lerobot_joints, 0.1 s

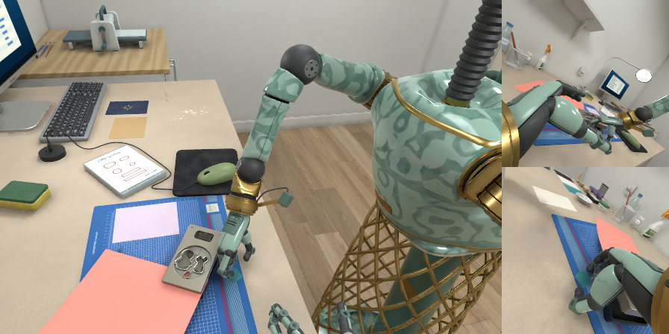R joints 117 -10 14 92 -73 19 56, 421 18 11, -16 18 -97, 77 63 -1, 22, tips 14 15 90, 14 63 91, 5 36 63. L joints 120 69 5 101 56 -64 -81, 363 200 137, -2 -100 -8, -99 4 -16, 81, tips 13 10 103, 18 -89 104, 3 -89 105. Torso joints 594. Camera 525 432 568, -22 -78 -58, -97 23 5
{"right_j1.pos": 116.8, "right_j2.pos": -10.2, "right_j3.pos": 13.9, "right_j4.pos": 92.4, "right_j5.pos": -73.3, "right_j6.pos": 18.8, "right_j7.pos": 55.9, "right_grip.pos": 27, "right_thumb_x.pos": 13.6, "right_thumb_y.pos": 15.5, "right_thumb_z.pos": 90.3, "right_index_x.pos": 13.8, "right_index_y.pos": 63.4, "right_index_z.pos": 91.4, "right_middle_x.pos": 4.9, "right_middle_y.pos": 36.5, "right_middle_z.pos": 62.6, "left_j1.pos": 120.2, "left_j2.pos": 68.9, "left_j3.pos": 4.9, "left_j4.pos": 100.6, "left_j5.pos": 55.7, "left_j6.pos": -64.4, "left_j7.pos": -81.3, "left_grip.pos": 100, "left_thumb_x.pos": 12.7, "left_thumb_y.pos": 10.2, "left_thumb_z.pos": 103.3, "left_index_x.pos": 17.8, "left_index_y.pos": -89.0, "left_index_z.pos": 104.3, "left_middle_x.pos": 3.4, "left_middle_y.pos": -89.5, "left_middle_z.pos": 105.3, "t1.pos": 594.2}

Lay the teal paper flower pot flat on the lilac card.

{"right_j1.pos": 113.8, "right_j2.pos": -10.1, "right_j3.pos": 15.0, "right_j4.pos": 87.5, "right_j5.pos": -78.9, "right_j6.pos": 16.8, "right_j7.pos": 60.9, "right_grip.pos": 27, "right_thumb_x.pos": 13.4, "right_thumb_y.pos": 15.1, "right_thumb_z.pos": 90.9, "right_index_x.pos": 13.3, "right_index_y.pos": 63.7, "right_index_z.pos": 92.0, "right_middle_x.pos": 4.9, "right_middle_y.pos": 36.5, "right_middle_z.pos": 62.7, "left_j1.pos": 120.2, "left_j2.pos": 69.0, "left_j3.pos": 4.9, "left_j4.pos": 100.7, "left_j5.pos": 55.7, "left_j6.pos": -64.4, "left_j7.pos": -81.4, "left_grip.pos": 100, "left_thumb_x.pos": 12.7, "left_thumb_y.pos": 10.2, "left_thumb_z.pos": 103.3, "left_index_x.pos": 17.8, "left_index_y.pos": -89.0, "left_index_z.pos": 104.3, "left_middle_x.pos": 3.4, "left_middle_y.pos": -89.5, "left_middle_z.pos": 105.3, "t1.pos": 594.2}
